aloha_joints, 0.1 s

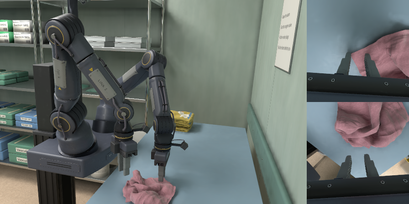R joints -2 13 -9 134 -33 35 -29, 307 -249 948, 0 0 -100, 77 -64 0, 28. L joints -33 64 5 90 -32 42 66, 415 -95 857, 0 0 -100, 6 -100 0, 30. Torso joints 563. Base. Camera 615 -1033 1409, -25 94 -24, 96 26 3
[-0.582, 1.121, 0.089, 1.569, -0.552, 0.740, 1.150, 0.27, -0.042, 0.222, -0.151, 2.340, -0.568, 0.616, -0.506, 0.25, 0.563, 0.000, 0.000, 0.000]

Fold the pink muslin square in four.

[-0.583, 1.125, 0.088, 1.568, -0.553, 0.737, 1.151, 0.27, -0.043, 0.222, -0.151, 2.340, -0.568, 0.616, -0.505, 0.25, 0.563, 0.000, 0.000, 0.000]
